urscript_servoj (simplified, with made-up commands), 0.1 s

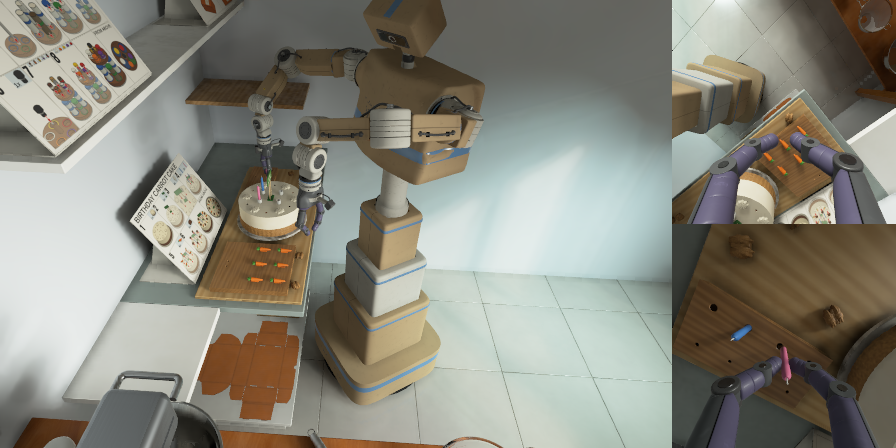R joints 83 59 -122 87 -51 -2 30, 340 -466 928, 0 0 -100, 3 100 0, 5, tips 0 -10 147, 0 12 147. L joints 108 16 -115 85 -72 18 0, 435 183 1121, 0 0 -100, 94 35 0, 12, tips 0 15 146, 0 -14 147. Torso joints 685. Base. Camera 835 1043 1893, -38 -68 -62, -88 47 3
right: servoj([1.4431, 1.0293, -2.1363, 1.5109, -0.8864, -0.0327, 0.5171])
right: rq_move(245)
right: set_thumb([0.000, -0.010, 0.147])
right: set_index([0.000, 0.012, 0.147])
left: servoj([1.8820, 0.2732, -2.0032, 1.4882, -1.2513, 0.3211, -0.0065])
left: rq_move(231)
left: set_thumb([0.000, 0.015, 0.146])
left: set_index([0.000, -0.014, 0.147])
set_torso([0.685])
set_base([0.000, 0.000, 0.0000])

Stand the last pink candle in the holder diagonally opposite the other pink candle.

right: servoj([1.5364, 1.0373, -2.0918, 1.6571, -1.0194, -0.0658, 0.6325])
right: rq_move(255)
right: set_thumb([0.000, -0.006, 0.145])
right: set_index([0.000, 0.006, 0.145])
left: servoj([1.8817, 0.2736, -2.0036, 1.4874, -1.2508, 0.3211, -0.0076])
left: rq_move(232)
set_base([0.000, 0.000, -0.0002])
